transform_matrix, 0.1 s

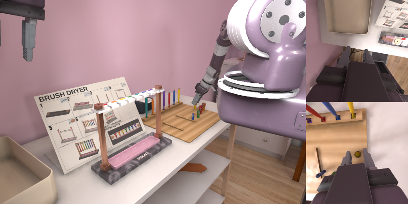R 462 -532 59, 42 0 -91, -1 -100 0, 38. L 468 409 447, 24 12 -96, -16 -97 -16, 42. Base. Camera 18 573 486, 54 -77 -35, -82 -57 -1
right matrix: 0.907 -0.011 0.422 0.462 -0.011 -1.000 -0.002 -0.532 0.422 -0.003 -0.907 0.059; gripper: 0.038
left matrix: 0.959 -0.157 0.238 0.468 -0.189 -0.975 0.120 0.409 0.213 -0.160 -0.964 0.447; gripper: 0.042
base: 0.000 0.000 0.000

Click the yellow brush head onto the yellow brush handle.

right matrix: 0.905 -0.013 0.425 0.463 -0.011 -1.000 -0.006 -0.533 0.425 0.001 -0.905 0.050
